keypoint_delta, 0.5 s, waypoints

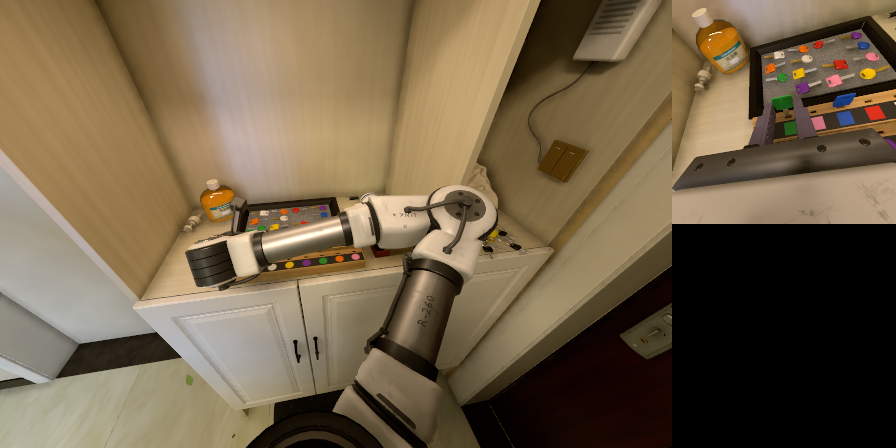R -211 369 420, -13 52 84, 99 -1 16, 26. Base. Head -12 38. Camera 456, 0 61 79, 100 0 0

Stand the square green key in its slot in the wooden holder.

R500513501525500503474501495 E500500
